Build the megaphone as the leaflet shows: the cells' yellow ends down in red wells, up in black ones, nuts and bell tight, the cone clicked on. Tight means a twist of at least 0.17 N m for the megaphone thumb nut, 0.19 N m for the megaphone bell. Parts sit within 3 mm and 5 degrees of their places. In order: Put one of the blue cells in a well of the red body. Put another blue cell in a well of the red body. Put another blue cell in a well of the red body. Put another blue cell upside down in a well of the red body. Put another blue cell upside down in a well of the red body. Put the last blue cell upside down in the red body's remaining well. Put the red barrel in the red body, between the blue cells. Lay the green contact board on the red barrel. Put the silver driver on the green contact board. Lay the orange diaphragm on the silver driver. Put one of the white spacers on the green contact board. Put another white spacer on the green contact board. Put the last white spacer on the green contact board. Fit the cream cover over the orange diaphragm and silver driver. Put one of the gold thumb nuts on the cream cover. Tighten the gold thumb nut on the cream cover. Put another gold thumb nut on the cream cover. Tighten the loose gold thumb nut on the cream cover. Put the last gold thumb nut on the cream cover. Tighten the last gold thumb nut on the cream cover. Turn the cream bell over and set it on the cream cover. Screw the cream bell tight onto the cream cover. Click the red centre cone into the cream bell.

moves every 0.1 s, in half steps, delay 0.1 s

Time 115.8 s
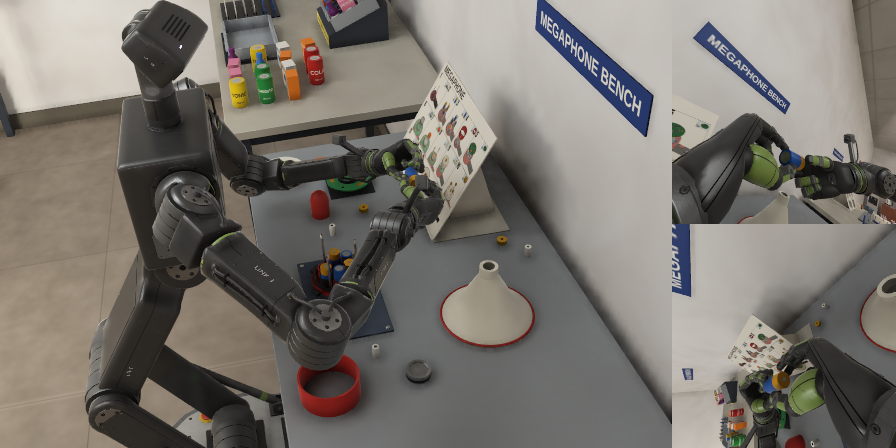C536 R522727596483499599585550515033t515523625i524571626m506570625r490542561l478541555e473718478 L518727607520499402425565484010t515471624i516436626m507456564r490458557l478459552e421761668

R498498499r500498504l501498503
R499498487l501499503
R502498469r500500502
R503496457
R506496454e483474472
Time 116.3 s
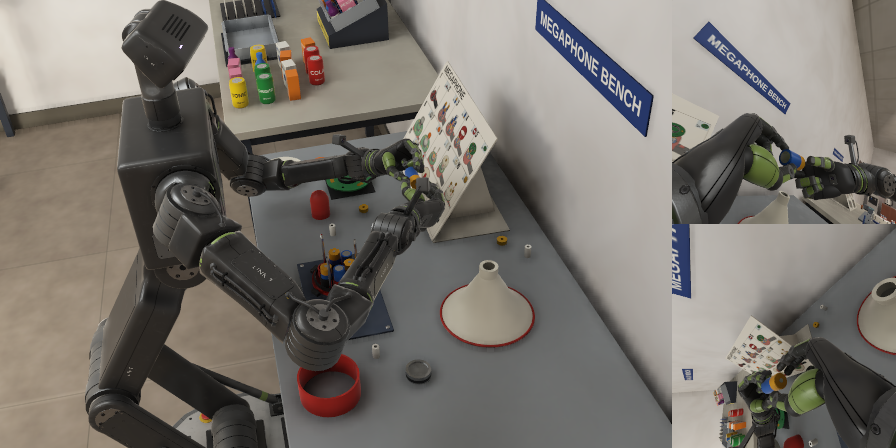C536 R523727592483499599585550515032t515523625i523570626m506570625r490540565l479539559e471715474 L518727608520499402425565484010t515471624i516436626m507455563r490458556l478459551e421761668

R505498468l500500501e490478483
R499498487501500498500e496490493
R498498501e500502500
hold
hold
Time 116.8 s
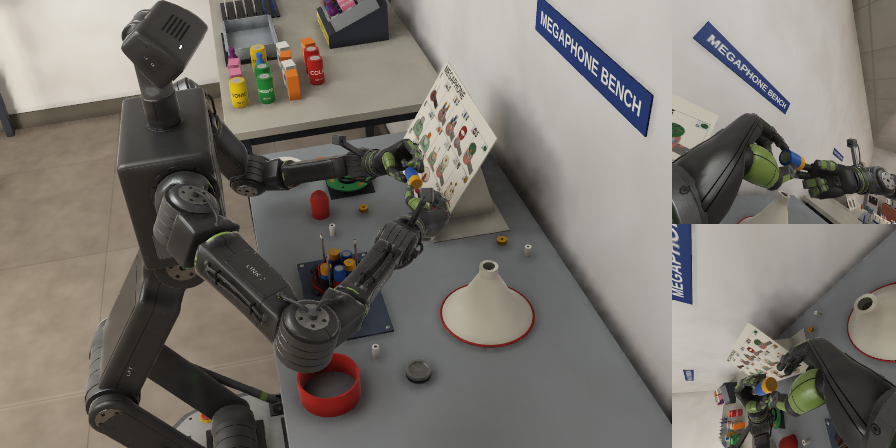C536 R524727586483499599586549515032t515523625i523570626m506570625r490540566l478539560e469712472 L518727607520499402425565484010t515471624i516436626m507455563r490458556l478459551e421761668

hold
R497500474486496492500 L490500499501512488500
R498502446470492479500 L480502497505526474500
R499502421460488471500 L472502495510536463500
R500502409453486467500 L469502494512544456500e566470495
